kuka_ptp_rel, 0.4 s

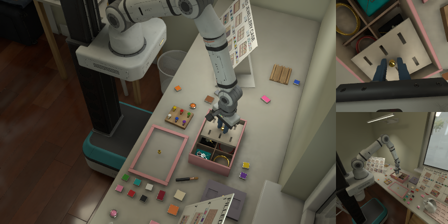R joints 16 52 104 1 25 101, 561 -145 63, -1 1 -100, -88 48 1, 23. Torso joints 581. Base. Camera 677 -993 1279, -24 55 -80, 92 39 0

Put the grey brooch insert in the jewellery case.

PTP_REL {A1 0.12, A2 -1.40, A3 0.44, A4 -0.03, A5 0.94, A6 -0.08}
GRIP(23.6)
